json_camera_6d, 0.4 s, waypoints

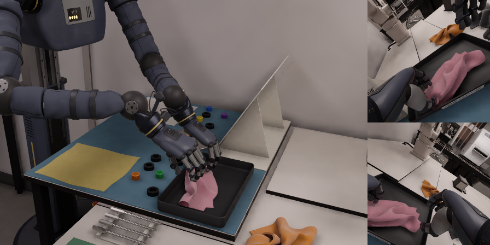R 11 124 1071, 17 86 48, 91 5 -41, 42, tips 15 18 124, 21 75 125, 4 75 125, -13 76 122, -28 78 109. L 52 129 1250, -4 93 35, -92 -17 35, 32, tips 15 -23 125, 21 -70 125, 4 -70 125, -12 -71 122, -27 -72 110. Base. Camera 670, 2 -91 -41
{"right": {"position": [0.011, 0.124, 1.071], "rotation": [0.374, -0.502, 0.780, 0.912, 0.048, -0.407], "gripper": 0.042, "thumb": [0.015, 0.018, 0.124], "index": [0.021, 0.075, 0.125], "middle": [0.004, 0.075, 0.125], "ring": [-0.013, 0.076, 0.122], "little": [-0.028, 0.078, 0.109]}, "left": {"position": [0.052, 0.129, 1.250], "rotation": [-0.392, 0.311, -0.866, -0.919, -0.174, 0.354], "gripper": 0.032, "thumb": [0.015, -0.023, 0.125], "index": [0.021, -0.070, 0.125], "middle": [0.004, -0.070, 0.125], "ring": [-0.012, -0.071, 0.122], "little": [-0.027, -0.072, 0.110]}, "base": [0.000, 0.000, 0.000]}

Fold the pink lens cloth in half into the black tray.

{"right": {"position": [0.011, 0.124, 1.071], "rotation": [0.374, -0.502, 0.780, 0.912, 0.048, -0.406], "gripper": 0.042, "thumb": [0.015, 0.018, 0.124], "index": [0.021, 0.075, 0.125], "middle": [0.004, 0.075, 0.125], "ring": [-0.012, 0.076, 0.121], "little": [-0.028, 0.077, 0.109]}, "left": {"position": [0.052, 0.129, 1.250], "rotation": [-0.392, 0.311, -0.866, -0.919, -0.173, 0.354], "gripper": 0.020, "thumb": [0.015, -0.030, 0.125], "index": [0.021, -0.064, 0.125], "middle": [0.004, -0.064, 0.125], "ring": [-0.012, -0.065, 0.122], "little": [-0.027, -0.069, 0.110]}, "base": [0.000, 0.000, 0.000]}
